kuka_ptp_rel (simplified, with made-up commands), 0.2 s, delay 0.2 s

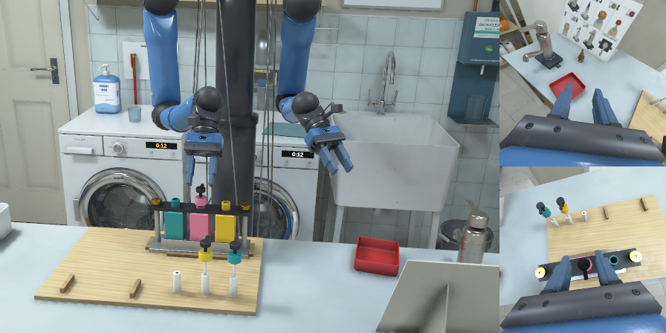R joints -35 1 117 -20 -86 -149, 495 -22 206, 61 0 -80, -1 -100 -1, 46. L joints 8 -27 136 -24 -59 -153, 411 337 232, 69 44 -57, 53 -85 0, 39. Torso joints 827. Base. Camera 1687 179 698, -93 -6 -35, -8 100 3

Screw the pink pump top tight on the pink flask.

R: PTP_REL {A1 2.83, A2 5.22, A3 -8.17, A4 5.87, A5 -7.30, A6 -0.41}
L: PTP_REL {A1 0.02, A2 -0.09, A3 0.07, A4 0.01, A5 0.05, A6 0.00}
